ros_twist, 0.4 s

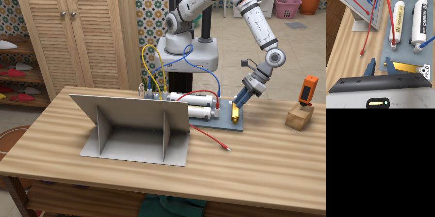R 570 278 929, 22 -55 -81, -98 -16 -15, 30. Base. Camera 1548 103 1597, -80 -11 -58, -11 99 -3

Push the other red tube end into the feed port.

twist: {linear: {x: 0.102, y: 0.009, z: -0.003}, angular: {x: 0.62, y: -0.09, z: -0.25}}
gripper: {position: 0.030}
cmd_vel: {linear: {x: 0.000, y: 0.000}, angular: {z: 0.000}}
